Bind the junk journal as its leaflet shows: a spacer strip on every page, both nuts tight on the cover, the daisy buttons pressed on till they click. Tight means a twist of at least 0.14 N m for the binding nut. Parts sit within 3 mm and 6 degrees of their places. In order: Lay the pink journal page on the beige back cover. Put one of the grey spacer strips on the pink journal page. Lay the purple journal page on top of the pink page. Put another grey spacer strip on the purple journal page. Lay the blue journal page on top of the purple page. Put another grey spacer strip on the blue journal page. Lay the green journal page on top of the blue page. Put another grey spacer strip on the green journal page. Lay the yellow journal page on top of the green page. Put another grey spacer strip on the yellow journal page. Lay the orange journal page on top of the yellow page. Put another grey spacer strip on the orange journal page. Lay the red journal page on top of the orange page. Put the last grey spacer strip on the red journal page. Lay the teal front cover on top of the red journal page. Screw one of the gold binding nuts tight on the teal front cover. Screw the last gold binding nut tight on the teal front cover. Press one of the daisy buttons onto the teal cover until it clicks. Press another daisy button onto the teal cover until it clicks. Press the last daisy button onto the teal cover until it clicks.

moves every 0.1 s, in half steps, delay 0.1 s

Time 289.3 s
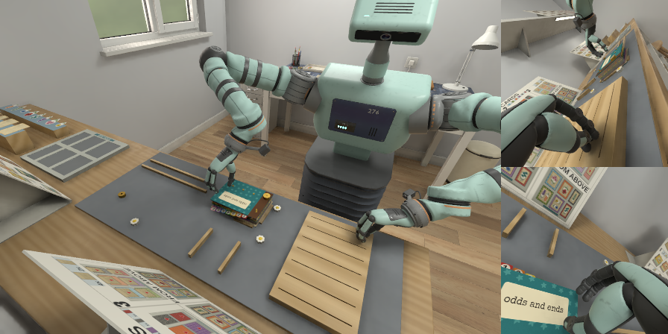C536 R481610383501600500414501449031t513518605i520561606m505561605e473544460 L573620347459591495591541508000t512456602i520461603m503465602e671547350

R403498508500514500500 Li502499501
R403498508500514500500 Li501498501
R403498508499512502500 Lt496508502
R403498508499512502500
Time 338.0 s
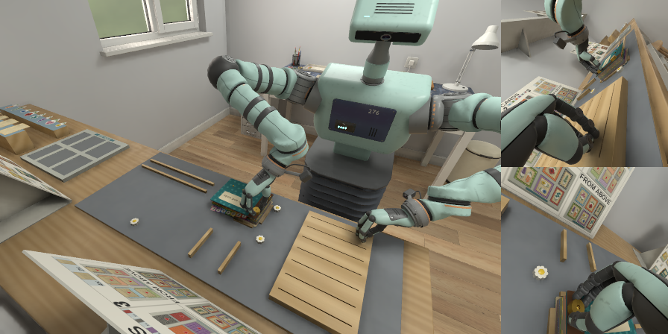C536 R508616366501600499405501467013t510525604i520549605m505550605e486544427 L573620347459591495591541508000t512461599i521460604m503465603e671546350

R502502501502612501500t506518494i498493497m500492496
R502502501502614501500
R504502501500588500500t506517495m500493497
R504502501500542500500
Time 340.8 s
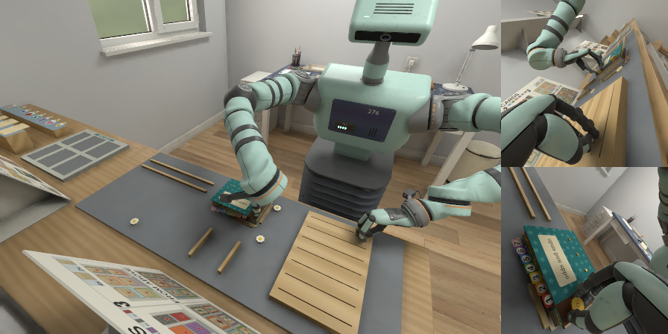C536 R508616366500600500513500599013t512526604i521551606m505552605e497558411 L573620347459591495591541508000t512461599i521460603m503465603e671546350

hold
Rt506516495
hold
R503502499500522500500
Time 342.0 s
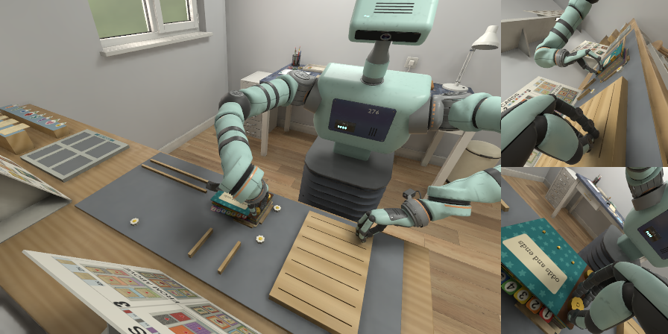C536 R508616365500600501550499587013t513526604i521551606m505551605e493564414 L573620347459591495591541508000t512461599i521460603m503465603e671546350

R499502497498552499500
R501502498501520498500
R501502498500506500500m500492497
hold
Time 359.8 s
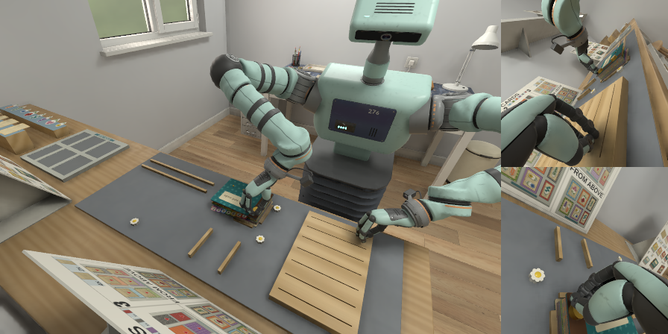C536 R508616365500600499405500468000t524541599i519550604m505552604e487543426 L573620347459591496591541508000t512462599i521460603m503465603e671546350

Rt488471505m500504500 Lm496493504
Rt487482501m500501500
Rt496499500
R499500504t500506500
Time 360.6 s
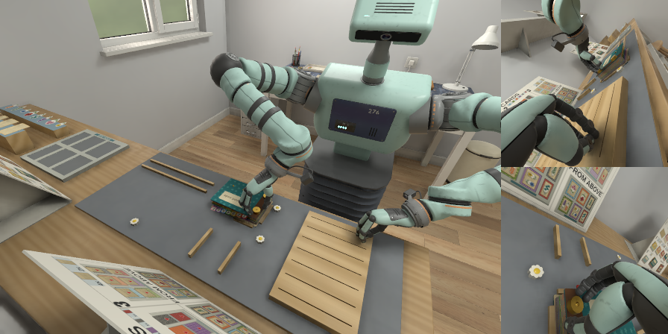C536 R508615367500600500405500468029t512518604i520559605m505559605e487542427 L573620347459591495591541508000t512462599i521460603m503465603e671546350

R499496502500548500500
R500498500502560501500
R502500501502560501500
R502506501500540500500
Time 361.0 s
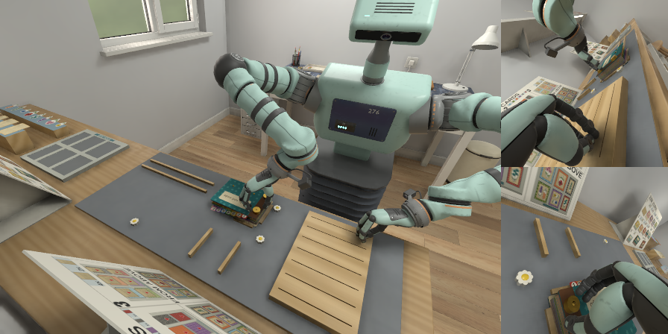C536 R509614367501600500400501498028t512519604i520559605m505559605e490542422 L573620347459591495591541508000t512462599i521460603m503465603e671546350

R499510502 Li499502499
R497508501
hold
hold
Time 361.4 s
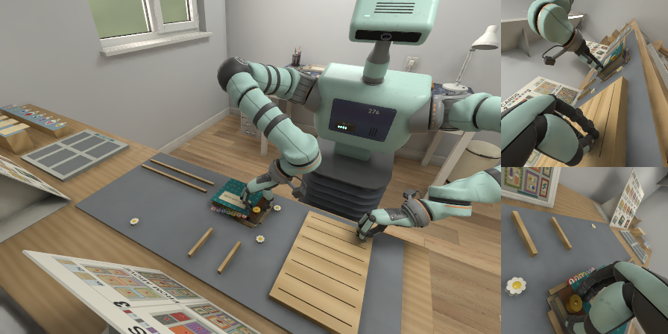C536 R509616367501600500401501516028t512519604i520559605m505559605e492543419 L573620347459591495591541508000t512462599i520460603m503465603e671546350

R499504497
R498504495502498501500
R498504495
R499504497500498500500
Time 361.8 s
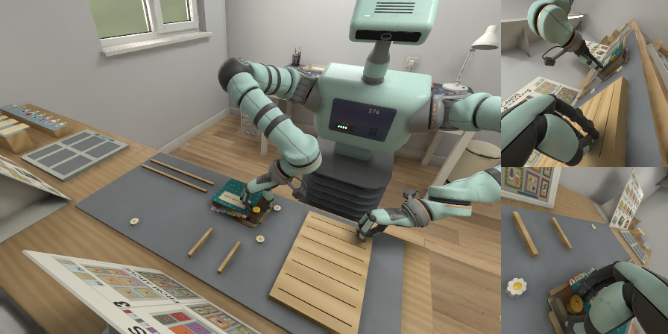C536 R509616367500600500401500516028t512519604i520559605m505559605e493543419 L573620347459591495591541508000t512462599i520460603m503464603e671546350

hold
R498504499
Rt500502500i500498500m500498500 Li500501499m497494504
Rt500508500i500493500m500492500
Rt500511500i500490500m500489500
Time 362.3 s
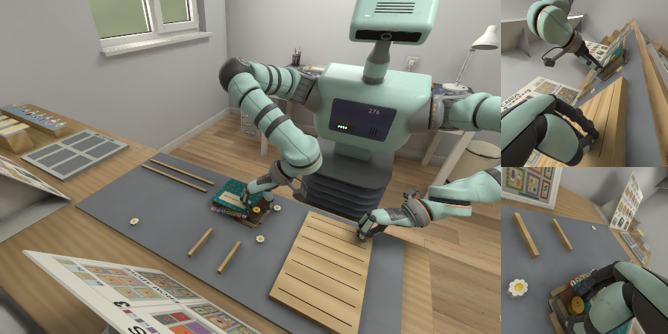C536 R509616366499600500401499515027t512519604i520558605m505559605e493543418 L573620347459591495591541508000t512462599i520460603m503464603e671546350

Rt500503500i500498500m500499500
R500504500t501512496i499494498m500497498 Li499501500
Rt503522491i498490496m499492495
R499504502501502498500t504528487i498485495m499488494
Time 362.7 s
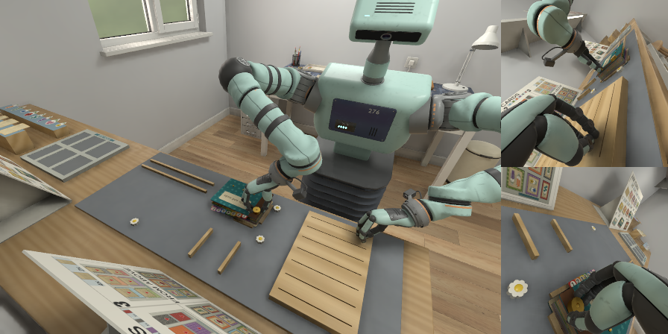C536 R508616366499600500401499515017t512525604i520555605m505553605e493543418 L573620347459591495591541508000t512462599i521460603m503464603e671546350

R499502502501518498500
R499502502501532498500i498485495m500488495
R499502502500524500500t504526488i498486495
Rm500487494
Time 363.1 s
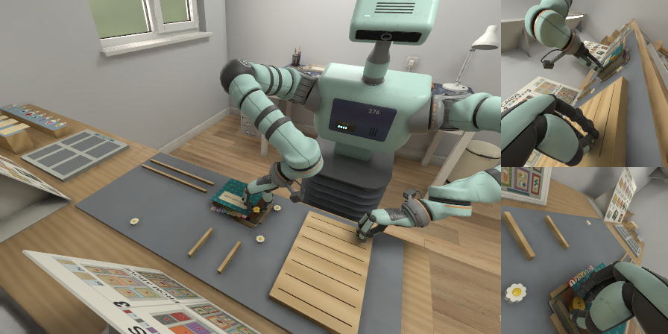C536 R509616366500600500404500528012t511528603i520552605m505553604e494544417 L573620347459591495591541508000t512462599i520460603m503464603e671546350

R499502502501502498500
hold
hold
R499502502500520500500
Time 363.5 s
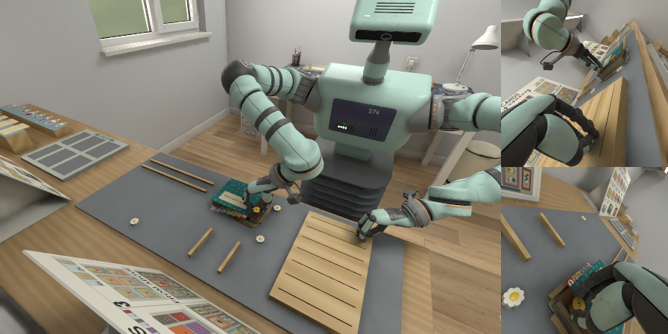C536 R509616366500600500405500532012t510528603i520552605m505553604e495544416 L573620347459591495591541508000t512462599i520460603m503465603e671546350

R499502502500536500500
R499502502501526498500t508526488
hold
hold
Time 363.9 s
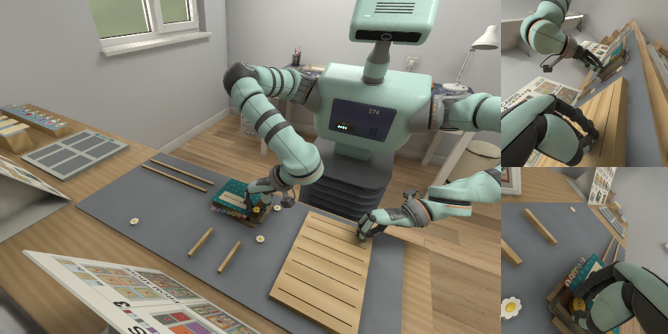C536 R509616366499600500411499546012t508528603i521552604m505553604e496545414 L573620347459591496591541508000t512462599i520460603m503465603e671546350

R499502504500510500500
R500502504500518500500t511526488
R501502503501512498500
hold
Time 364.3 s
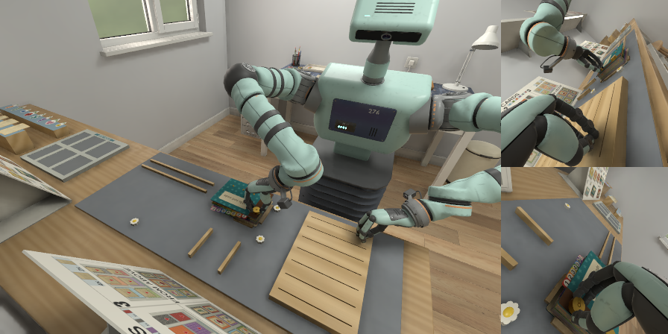C536 R509616366499600500415499553011t508528603i521552604m505552604e497546414 L573620347459591495591541508000t512462599i520460603m503465603e671546350

hold
R499502502498510499500e497516497
R499502502498518499500t512526488i497486495
R498502499501514498500
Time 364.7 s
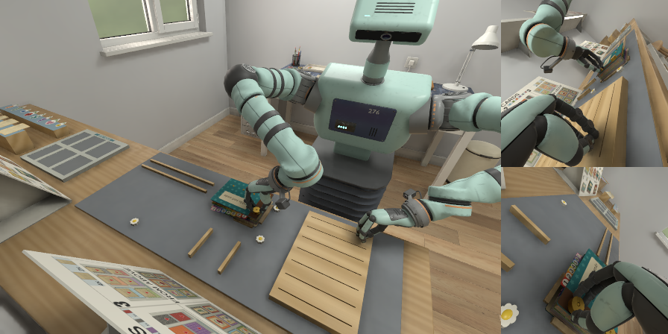C536 R509616366499600500418500557011t509528603i521552605m505552604e497547414 L573620347459591495591541508000t512462599i520460603m503465603e671546350

hold
hold
R498502499500510500500
R498502499500518500500t513527487
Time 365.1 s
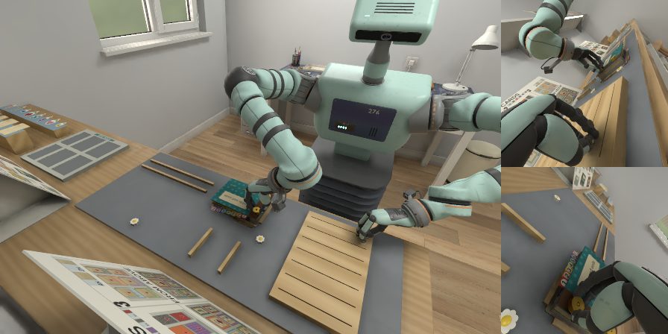C536 R509616366500600500422500562011t509528603i521552605m505552604e497548413 L573620347459591495591541508000t512462599i520460603m503464603e671546350

hold
R498502499499504497500
hold
R497502501500502500500
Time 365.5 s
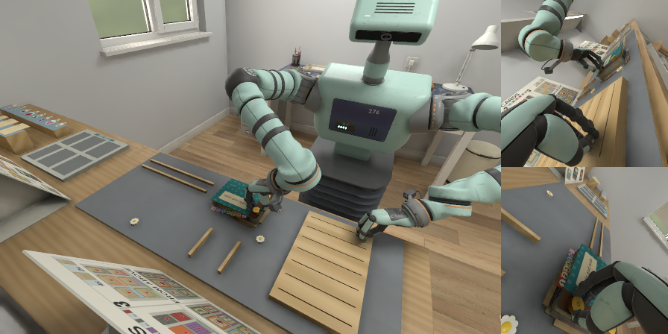C536 R509616366500600500427499568011t509528603i521552605m505552604e498548412 L573620347459591495591541508000t512462599i520460603m503464603e671546350

Rt515527487i496485494
hold
R498502499499510497500
R498502499499518497500
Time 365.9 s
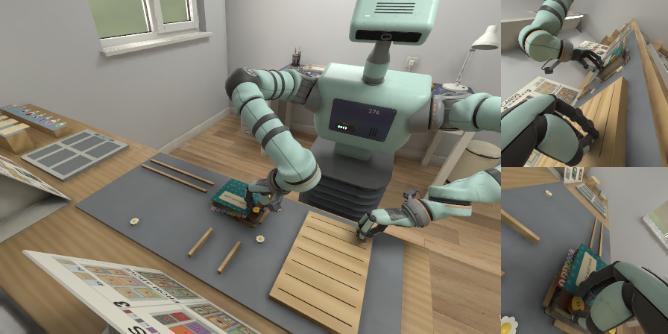C536 R509616366499600501427499569011t509528603i520552605m505551604e498548412 L573620347459591495591541508000t512462599i520460603m503464603e671546350

R498502499500514500500
hold
Rt516528486
hold
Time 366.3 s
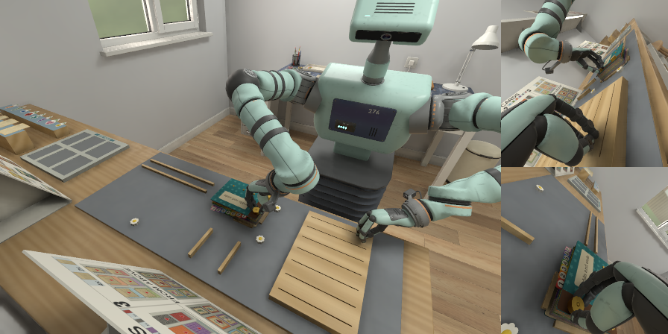C536 R508616366499600500433499575012t509528603i520552605m505551604e498549412 L573620347459591495591541508000t512462599i520460603m503464603e671546350

Li499502499
R496502499499510497500
R496502499499528497500
R496502499500532500500
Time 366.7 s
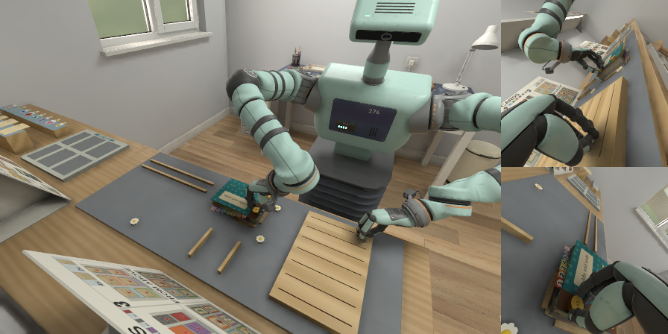C536 R509616366500600500436500576012t512527604i519553605m505551604e498549412 L573620347459591495591541508000t512462599i520460603m503464604e671546350

R496502499500518500500
hold
Rt505527487
R500502500t491517492i499488496m500490495
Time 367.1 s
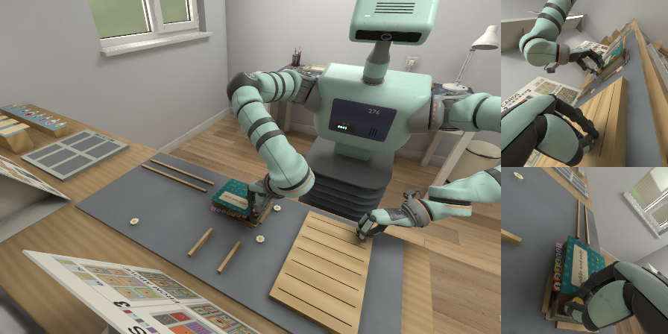C536 R508616366500600501447499585002t527536601i518551604m505550604e499550411 L573620347459591495591541508000t512462599i520460603m503465603e671546350

Rt491505499i500489497m500491496
Rm499491496 Li500501499
Rt492505498i499489496m499490496
Rt494503499i499490496m499491496
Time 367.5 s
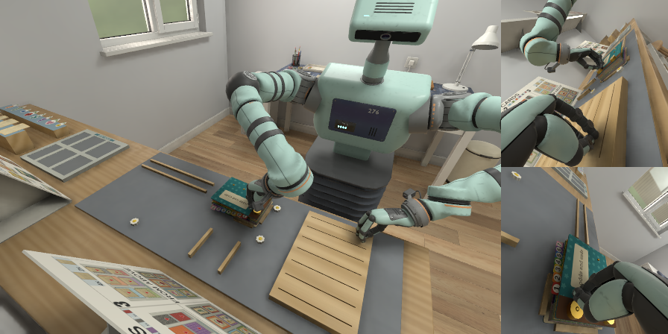C536 R508616367500600500448499585000t525548596i519547604m505547603e498550411 L573620347459591495591541508000t512463599i520460603m503464604e671546350

Rt492492504i500499499m500500499
Rt492476508i501509501m501510502
Rt491471508i501513501m501514502
Rt491471508i501514502m501514502
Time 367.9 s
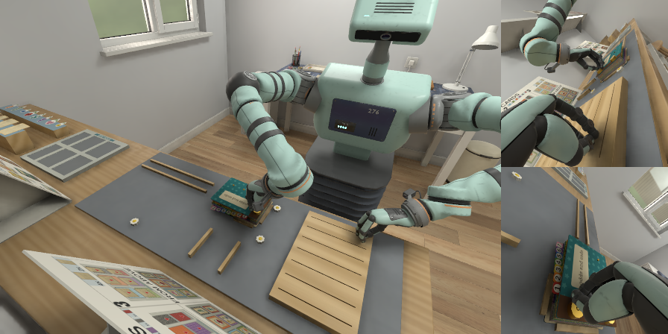C536 R508616366500600500448500585000t525544597i519551604m505551604e498550411 L573620347459591495591541508000t512462599i521460603m503464604e671546350

Rt488469507i501512502m501508501
R504504501500500500500t487475502i501504500m500502500
Rt493493500 Lm498494503
Rt498503499i500502500 Lm498495503
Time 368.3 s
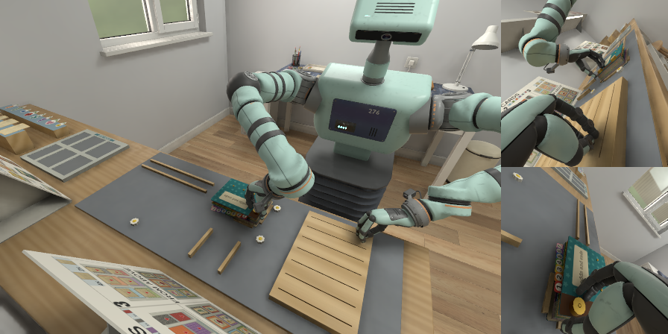C536 R508616366499600500448499585037t512511605i520560605m505561605e499550411 L573620347459591496591541508000t512462599i521460603m503464604e671546350

Rt501507500
Ri500503501
Rt501503500m500501501
hold
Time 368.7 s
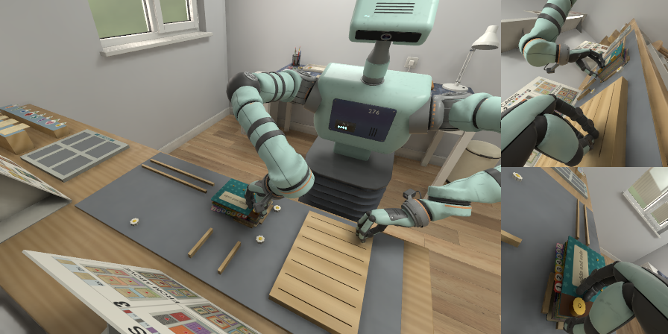C536 R508616366499600500448499585031t512517604i520560605m505561605e499550411 L573620347459591496591541508000t512462599i521460603m503464603e671546350

hold
R499498502i500503501
R499488502
R499482502
R499486502i500499500m500499500
Ri500498499 Li499502500
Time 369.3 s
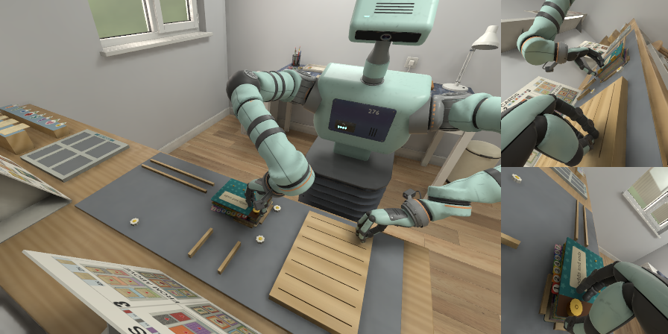C536 R508614366500600500448500585032t512518604i520563606m505561606e499549411 L573620347459591496591541508000t512462599i521460603m503464603e671546350

hold
hold
hold
R498486499500492500500
R500476496500482500500
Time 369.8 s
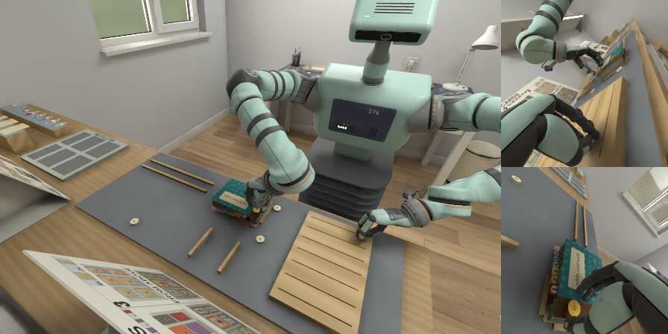C536 R508613366500600500448500585030t512518604i520561605m505560606e499548411 L573620347459591496591541508000t512463599i520460603m503464603e671546350

R501482492500474500500
R502490490500468500500
R502496488501464498500
R503498486500464500500
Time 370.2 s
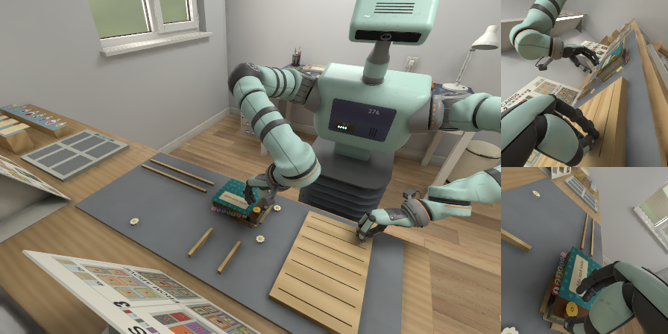C536 R508610364500600500433500574030t512518604i520561605m505560606e500544412 L573620347459591496591541508000t512463599i520460603m503464603e671546350

R501498485498464499500
R501498487498464499500
R501498487500464500500e497500503
R502498488500464500500e495504502
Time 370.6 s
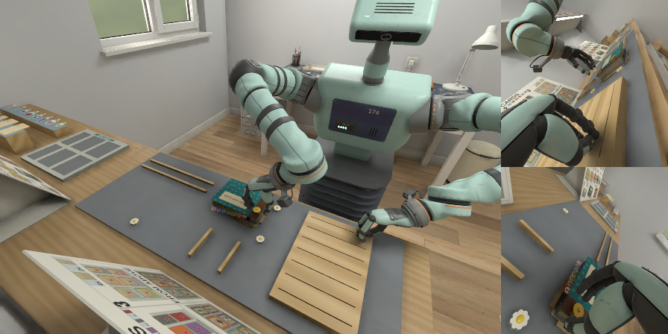C536 R509610361500600500415500553030t512518604i520561605m505560606e500543412 L573620347459591496591541508000t512463599i520460603m503464603e671546350

R502498488500464500500
R501500487500464500500
R501498487498464499500
R501498487498464499500
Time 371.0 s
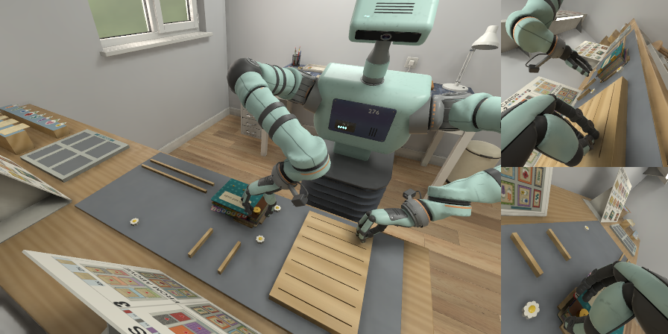C536 R509610358500600500404500527030t512518604i520561605m505560606e499542413 L573620347459591496591541508000t512463599i520460603m503464603e671546350

R502498488500464500500
R502498488500464500500
R501498487500466500500
R501498487500464500500
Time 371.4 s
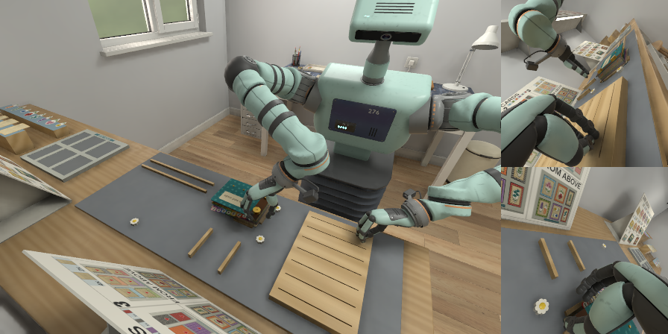C536 R510610355500600500400500500030t512518604i520561605m505560606e497541415 L573620347459591496591541508000t512463599i520460603m503464603e671546350

R501498487498464499500
R502498490498464499500
R502500488500464500500
R501504487500464500500
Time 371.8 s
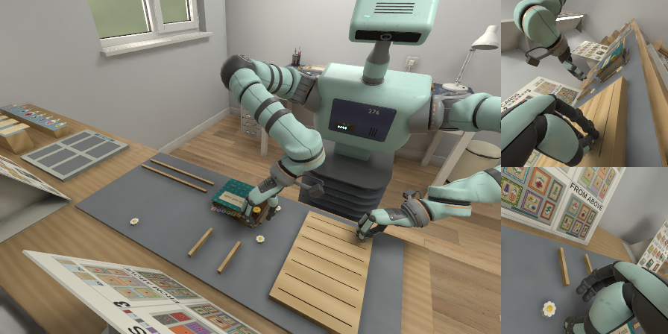C536 R510610352500600500404500472030t512518604i520561605m505560606e494541418 L573620347459591496591541508000t512463599i520460603m503464603e671546350

R501510487500464500500
R502518488499466497500
R501532492499478497500
R499540497500488500500
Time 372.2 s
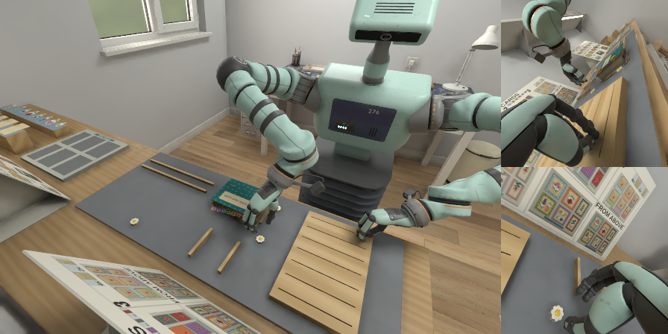C536 R510612349500600500415500447030t512518604i520561605m505560606e491544420 L573620347459591496591541508000t512463599i520460603m503464603e671546350

R500526500e495524496
hold
R499500502
hold
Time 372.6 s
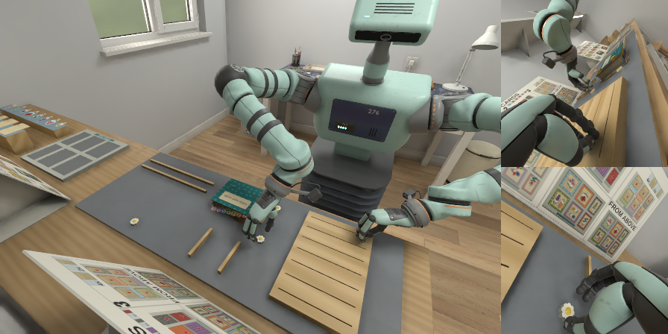C536 R510618348500600500418500443030t512518604i520561605m505560606e490548420 L573620347459591496591541508000t512463599i520460603m503464603e671546350

R500500500
R500510500 Lt496503502
R499520502498500499500
R499524502
R499522502
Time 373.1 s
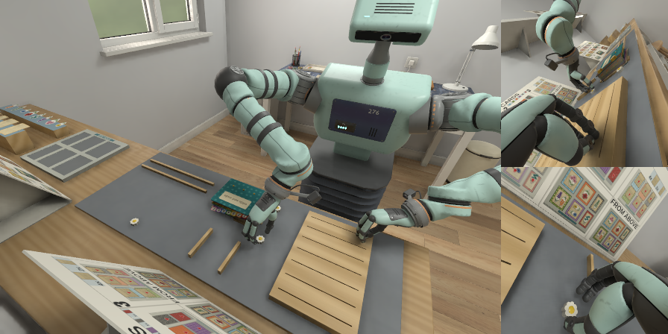C536 R510620348500600500418500443030t512518604i520561605m505560606e490549420 L573620347459591496591541508000t512462600i520460604m503464603e671546350

R500512500
R500502500
Rm500501500
hold
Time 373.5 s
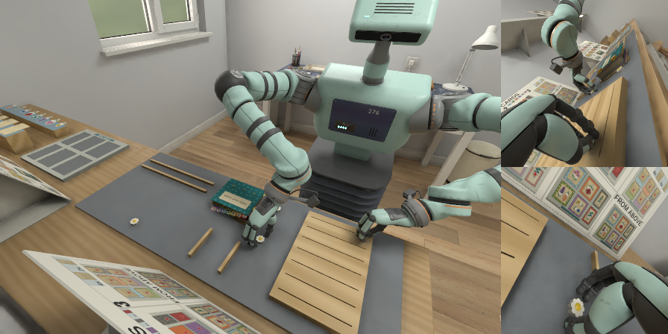C536 R510624348500600499418500443030t512518604i520561605m505560605e490551419 L573620347459591495591541508000t512462600i520460604m503464603e671546350

Rt500502500i500498500m500497500
Rt500508500i500492500m500495500
Rt500510500i500490500
Rt500505500i500496500m500495500
Rt500504500i500496500m500495500
Rt501500500i499500500m500499500
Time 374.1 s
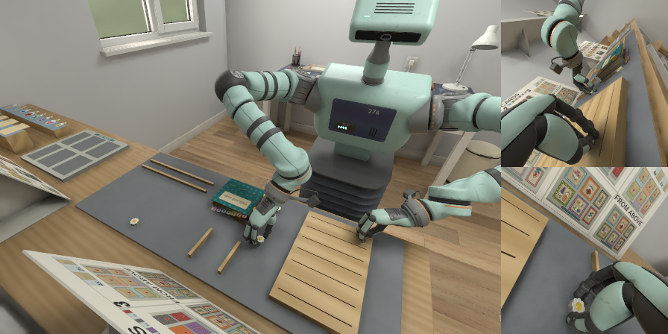C536 R511624348500600499418500443019t512524605i520553605m505556605e490551419 L573620347459591495591541508000t512462600i520460604m503464604e671546350

Rt501505499i499498500m500499499
Rt501509497i499497499m500498498
R500498500t501511496i500495498m500496498
R498482499t501510497 Lt496504500
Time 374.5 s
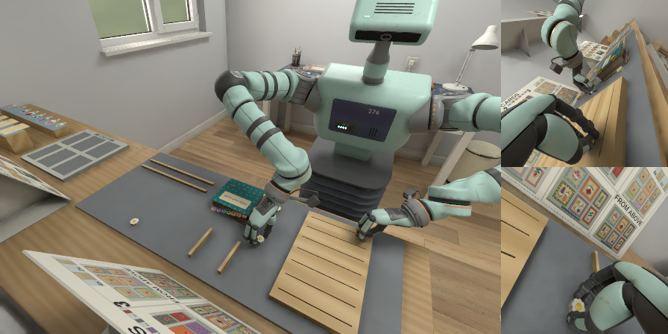C536 R511624348501600500418500443016t513525604i519552605m505554605e490551419 L573620347459591495591541508000t512462600i520460604m503464603e671546350

R497462501500498500500t500507498i500496499
R499442504t500505499m500497499
R499432513
R497448542500498500500i499497499
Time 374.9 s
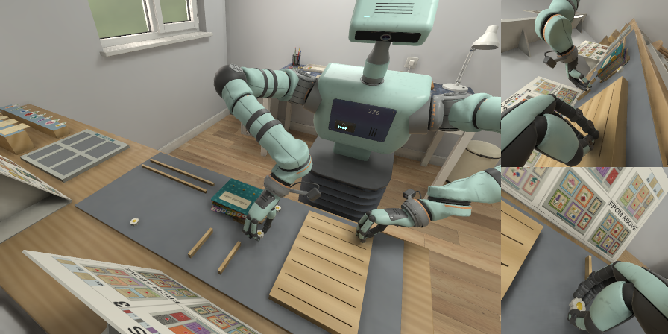C536 R510617348500600499418500442014t513526604i520552605m505554605e490547421 L573620347459591496591541508000t512463599i520460604m503464603e671546350

R492474572t500507498
R488492588502496501500t501508498i499497499m500496499
R488498594502494501500t501509498i499496499
R490502595m500495499
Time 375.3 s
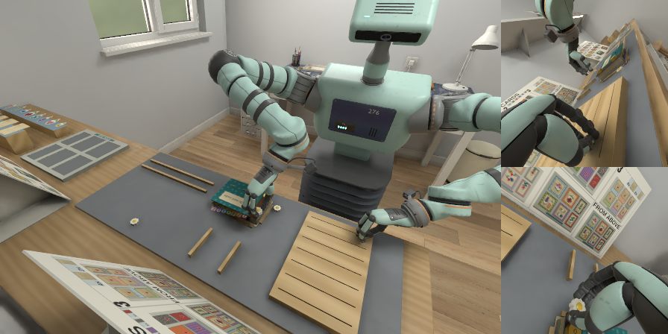C536 R509610359500600499419499441014t512526604i520551605m505554605e484541432 L573620347459591496591541508000t512463599i520460604m503464603e671546350

R491506591503496499500
R493510570i499495498
R493512547t500509497
R498508523
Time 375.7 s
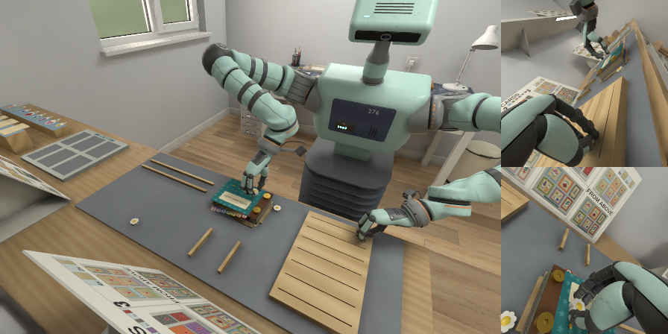C536 R507611380500600499422500438014t513526604i520551605m506554605e478540446 L573620347459591495591541508000t512463599i520460604m503464603e671546350

Rt500506499i500497500m500497499
hold
hold
R502506501
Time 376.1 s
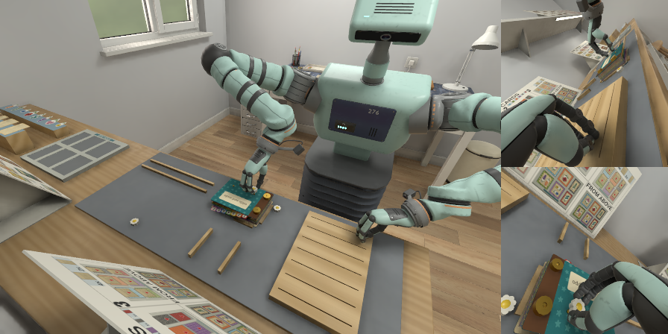C536 R507612383500600500422500438014t512526604i520551605m506554605e477540448 L573620347459591495591541508000t512463599i520460604m503464603e671546350

R504512501
R502512501499498502500
R499508502
R499506502500500500500
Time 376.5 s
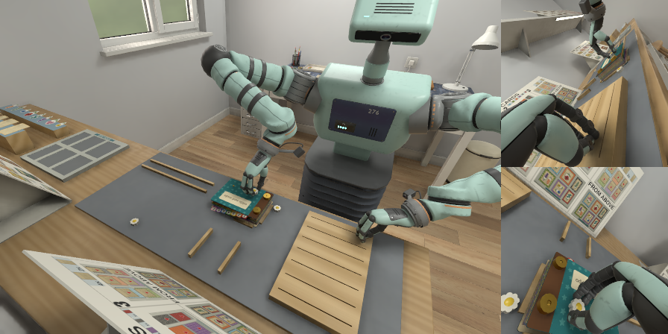C536 R507614383500600500422500437014t512525605i520551605m506554605e477541447 L573620347459591495591541508000t512463599i520460603m503464603e671546350

R500504500
hold
hold
Rt501505498i500498499m499498499
Rt500502500i500499500m500499500
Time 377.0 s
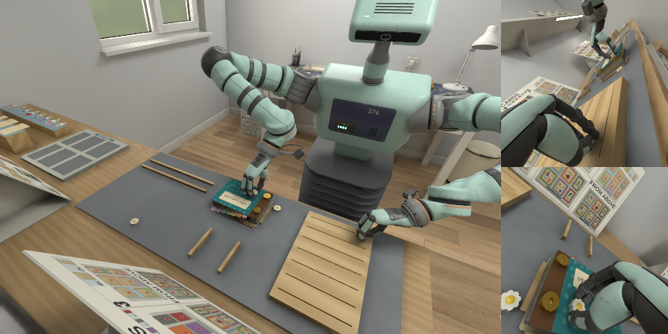C536 R507615383500600500422500437014t512525605i520551605m506554605e477542446 L573620347459591495591541508000t512463599i520460603m503464603e671546350

Rt500499500i500501500m500501500
Rt500499500i500502500
Rt500498500i500502500m500502500
Rt500498500i500503500m500503500
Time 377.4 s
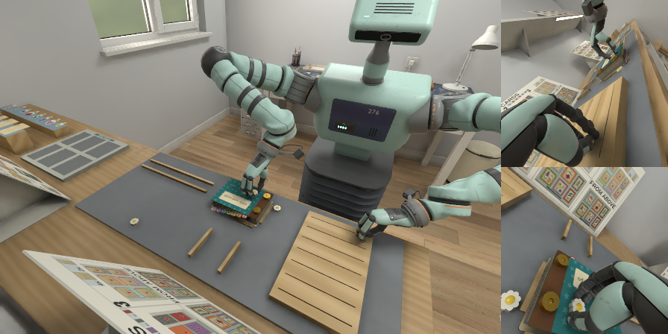C536 R507615383500600500422500437018t512524605i520553605m506555605e477542446 L573620347459591495591541508000t512463599i520460603m503464603e671546350

Rt500497500i500503500m500503500
Ri500504500
Rm500500499
Rm500499500
Rt501500500
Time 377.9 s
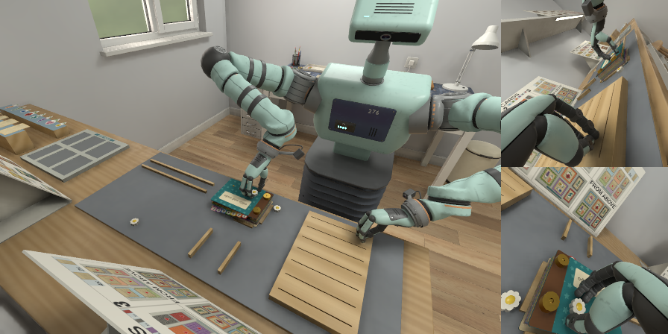C536 R507616383500600500422500437023t512521605i520556605m506558605e477542446 L573620347459591495591541508000t512463599i520460603m503464603e671546350

R499490502
R499482504
R499484502
hold
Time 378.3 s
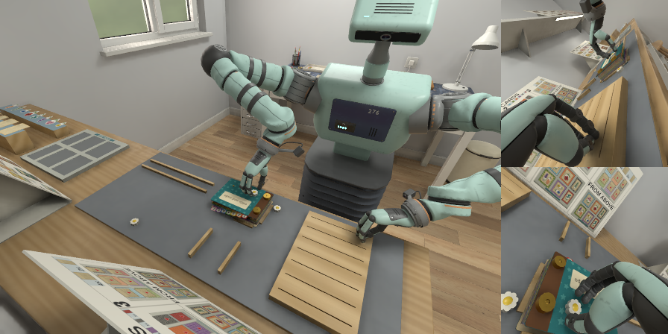C536 R507613383500600500422499438024t513521605i520557605m506557605e477541448 L573620347459591495591541508000t512463599i520460603m503464603e671546350

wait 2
Rt500506500i500494500m500495500
R500496500
Ri500494500m500495500
R500498500t500505500i500494500m500495500
